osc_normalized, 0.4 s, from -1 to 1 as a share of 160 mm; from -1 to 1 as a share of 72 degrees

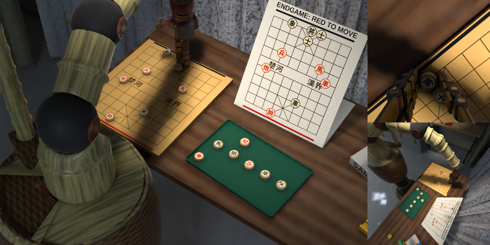R 595 495 41, 0 0 -100, -26 -96 0, 39. Base. Camera -164 -852 1449, 32 58 -75, 86 -51 -3

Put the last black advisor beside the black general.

[0.000, -0.010, 0.136, -0.001, 0.001, 0.007, 0.40, 0.000, 0.000, 0.000]
